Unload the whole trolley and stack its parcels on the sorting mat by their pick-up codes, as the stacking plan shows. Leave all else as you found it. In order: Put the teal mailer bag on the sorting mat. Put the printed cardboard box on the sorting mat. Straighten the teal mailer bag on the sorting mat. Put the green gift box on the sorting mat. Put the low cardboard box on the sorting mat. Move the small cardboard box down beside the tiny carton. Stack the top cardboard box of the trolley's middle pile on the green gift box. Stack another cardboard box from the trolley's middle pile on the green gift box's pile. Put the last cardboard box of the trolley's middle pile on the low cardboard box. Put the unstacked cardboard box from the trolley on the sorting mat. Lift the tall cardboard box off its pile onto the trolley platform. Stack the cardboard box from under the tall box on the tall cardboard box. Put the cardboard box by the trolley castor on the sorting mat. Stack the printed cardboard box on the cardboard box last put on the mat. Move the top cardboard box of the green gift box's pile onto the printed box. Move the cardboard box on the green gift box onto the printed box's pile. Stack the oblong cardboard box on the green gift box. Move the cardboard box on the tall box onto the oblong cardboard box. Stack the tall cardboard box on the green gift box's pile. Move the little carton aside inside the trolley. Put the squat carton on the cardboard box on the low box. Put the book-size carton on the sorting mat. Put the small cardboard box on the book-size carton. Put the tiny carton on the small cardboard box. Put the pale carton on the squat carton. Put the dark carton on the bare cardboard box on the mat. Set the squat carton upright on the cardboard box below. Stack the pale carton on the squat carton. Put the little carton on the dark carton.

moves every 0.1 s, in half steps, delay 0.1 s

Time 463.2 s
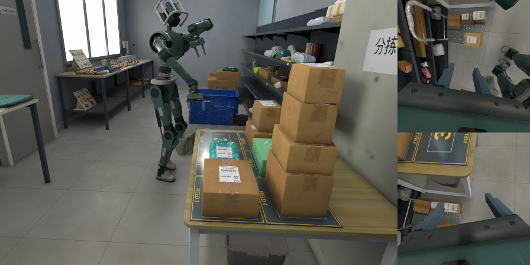C520 R503622707519580443405500469097e448526711 L508530789537593496409537517044e519468860

hold
hold
hold
hold
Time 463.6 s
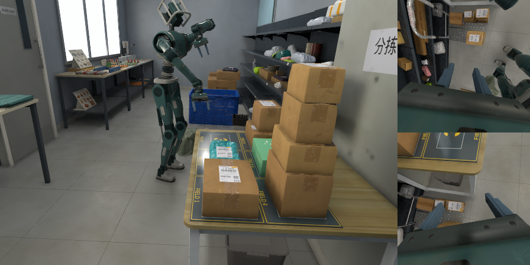C520 R506622708520580443405500468097e449526712 L510530790538593497409538516044e519468860

hold
hold
hold
hold
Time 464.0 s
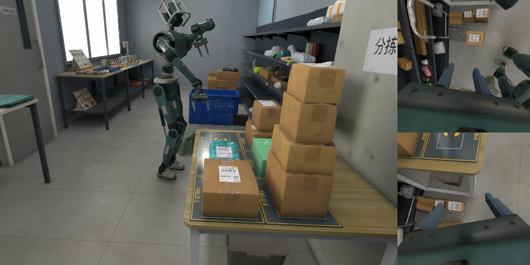C520 R506622708520580443405500468097e449526712 L510530790538593497409538516044e519468860

hold
B503502502
B510507507
B519514514
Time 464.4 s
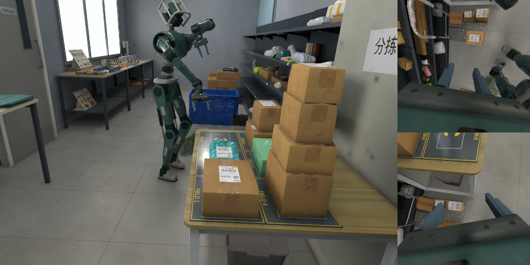C520 R507622708520580443405500467097e450526712 L511530790538593497409538515044e520468860

B528521521
B536526527
B542530531
B546534534
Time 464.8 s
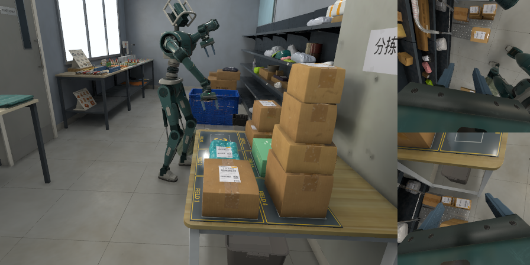C520 R532622720524580445408500461097e480526720 L530530802538592500408538509044e537468874

B548536536
B548535536
B545533533
B540530530
